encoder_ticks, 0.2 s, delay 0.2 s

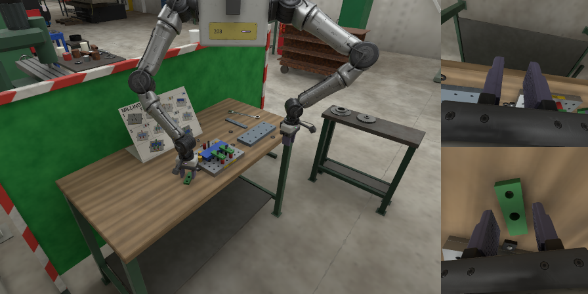R joints 36 29 -94 72 46 -51 -111, 373 -192 911, 0 0 -100, -14 -99 0, 44. L joints 55 54 -123 115 34 -52 -39, 250 279 1040, 0 0 -100, 79 -62 0, 28. Torso joints 728. Base. Camera 1331 36 1739, -82 -6 -57, -7 100 -1
2456,2380,977,2867,2571,1472,784,44,2672,2659,650,3358,2430,1451,1604,28,728,0,0,2048

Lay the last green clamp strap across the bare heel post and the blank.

2446,2360,976,2822,2576,1495,768,44,2672,2659,650,3358,2430,1451,1604,28,728,0,0,2048
